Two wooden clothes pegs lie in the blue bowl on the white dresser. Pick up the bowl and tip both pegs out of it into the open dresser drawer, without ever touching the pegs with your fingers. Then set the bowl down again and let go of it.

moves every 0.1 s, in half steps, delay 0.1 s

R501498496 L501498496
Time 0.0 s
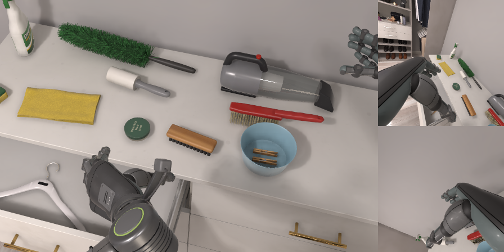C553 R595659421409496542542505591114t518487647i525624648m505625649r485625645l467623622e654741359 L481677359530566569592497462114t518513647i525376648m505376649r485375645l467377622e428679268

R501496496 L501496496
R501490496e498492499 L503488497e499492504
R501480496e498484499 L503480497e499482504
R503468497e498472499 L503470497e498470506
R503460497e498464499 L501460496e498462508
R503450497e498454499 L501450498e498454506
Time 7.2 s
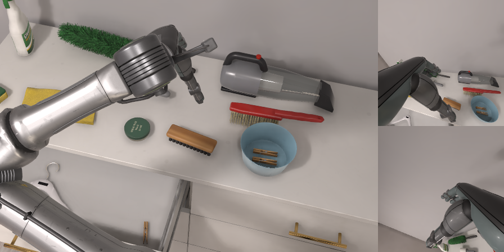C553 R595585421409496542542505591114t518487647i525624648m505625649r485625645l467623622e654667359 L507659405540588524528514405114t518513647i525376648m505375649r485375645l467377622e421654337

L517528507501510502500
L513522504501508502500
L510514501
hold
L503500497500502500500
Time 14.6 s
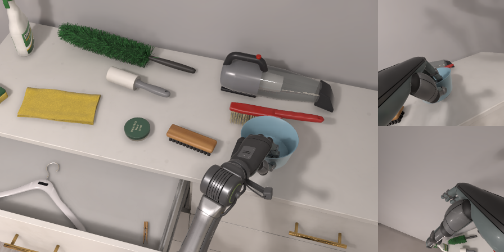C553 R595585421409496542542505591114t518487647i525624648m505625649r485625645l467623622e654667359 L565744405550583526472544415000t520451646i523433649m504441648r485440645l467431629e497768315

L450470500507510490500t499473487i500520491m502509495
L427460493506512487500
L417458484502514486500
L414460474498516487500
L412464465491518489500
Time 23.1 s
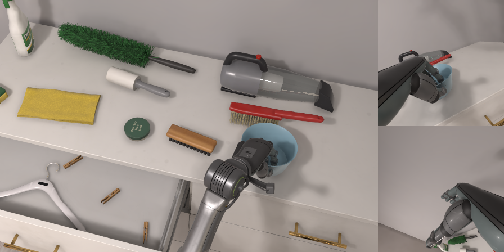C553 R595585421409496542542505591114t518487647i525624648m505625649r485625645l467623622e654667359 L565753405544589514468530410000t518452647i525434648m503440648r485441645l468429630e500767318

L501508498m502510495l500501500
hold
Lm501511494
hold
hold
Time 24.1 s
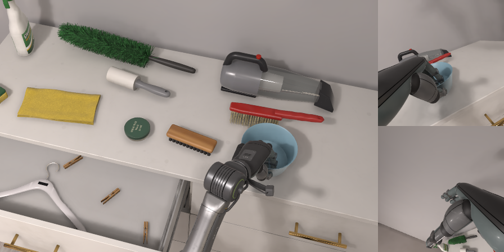C553 R595585421409496542542505591114t518487647i525624648m505625649r485625645l467623622e654667359 L565755405544589515468531410001t519455647i525433648m504439648r485439645l468429630e501768316

Lt499500500i500499500m500499500r500498500l500498500
Lt499503500i500496500m500496500r500495500l500496500
Lt499509500i500490500m500489500r500492499l500493500
Lt499509501i500489501m501488501r501492499l500493500
Lt500506501i500494501m501491501r500490500l500497500
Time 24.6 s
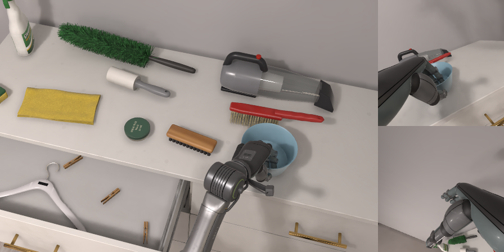C553 R595585421409496542542505591114t518487647i525624648m505625649r485625645l467623622e654667359 L565755406544589514468530410015t518461647i525426648m504431648r485433644l468423630e501768316

Li500499501
Li500502500
L499492496502500501500t500502500i500499500m500497500r500496500l500498500
L494476492507500498500t500506500i500495500m500494500r500493500l500494500
L487452488512500493500t500502500i500498500m500498500r500497500l500498500
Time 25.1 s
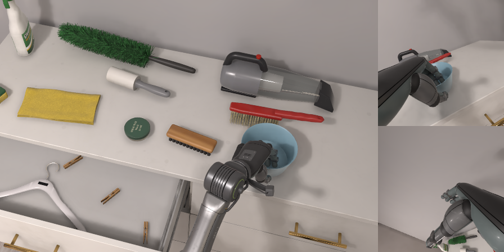C553 R595585421409496542542505591114t518487647i525624648m505625649r485625645l467623622e654667359 L565754405544589515468531410025t518465648i525422649m504423649r485422644l468420630e501768316

L476420482518500489500t500504500i500497500m500496500r500496500l500496500
L466394481519500487500t500502500m500498500r500498500l500498500
L453382488t500506500i500495500m500495500r500495500l500495500
L450384500502500494500t500502500i500498500m500499500r500499500l500499500
L449402510494498498500t500504500i500496500m500496500r500496500l500496500
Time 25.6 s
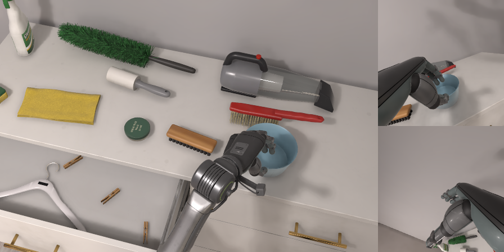C553 R595585421409496542542505591114t518487647i525624648m505625649r485625645l467623622e654667359 L558735403550583524471542414038t518472648i525416649m504417649r485416645l468413630e487764320

L459426513492498500500t500506500i500494500m500494500r500494500l500494500
L475456507t500509500i500491500m500490500r500491500l500491500
Lt500511500i500490500m500490500r500490500l500490500
Lt500511500i500489500m500489500r500489500l500490500
Lt500511500i500489500m500489500r500489500l500493500
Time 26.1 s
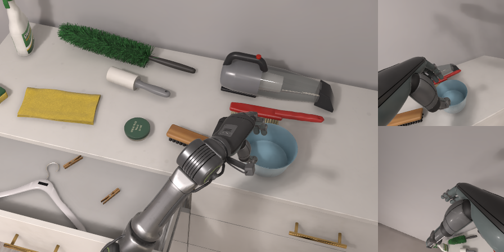C553 R595585421409496542542505591114t518487647i525624648m505625649r485625645l467623622e654667359 L551724405550584522472539412060t518483648i525405649m504405649r485405645l467402630e469750334

Lt500511500i500489500m500489500r500489500l500491499
Lt500511500i500490500m500490500r500490500l500491498
Lt500511500i500490500m501490500r500490500l500491497
Lt500511500i500490500m501490500r500490500l500491496
Lt500511500i500493501m500489500r500490500l499491496
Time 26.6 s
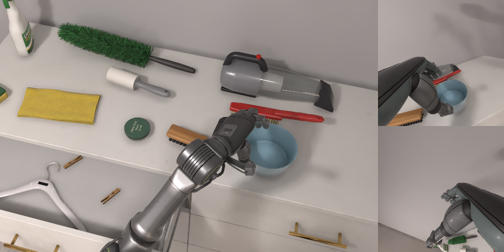C553 R595585421409496542542505591114t518487647i525624648m505625649r485625645l467623622e654667359 L551724405550584522472539412096t517501648i525387649m505388649r485387645l467387627e469750334

Lt501510499i500494500m500489500r500491500l499491496
Li500494499r500493500
hold
Lt500501500l500498499
hold
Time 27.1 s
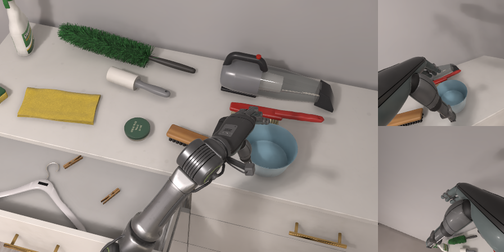C553 R595585421409496542542505591114t518487647i525624648m505625649r485625645l467623622e654667359 L551724405550584522472539412114t518513647i525376649m505375649r485375645l467379623e469750334

hold
hold
hold
hold
hold
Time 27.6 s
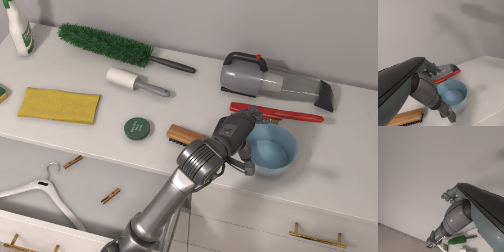C553 R595585421409496542542505591114t518487647i525624648m505625649r485625645l467623622e654667359 L551724405550584522472539412114t518513647i525376648m505375649r485375645l466377622e469750334

hold
hold
hold
hold
hold
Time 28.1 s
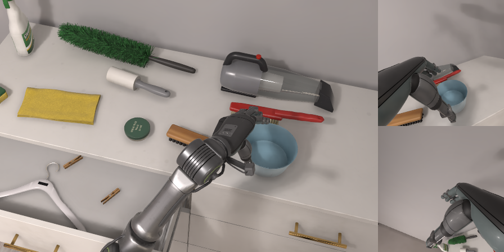C553 R595585421409496542542505591114t518487647i525624648m505625649r485625645l467623622e654667359 L551724405550584522472539412114t518513647i525376648m505375649r485375645l466377622e469750334

done
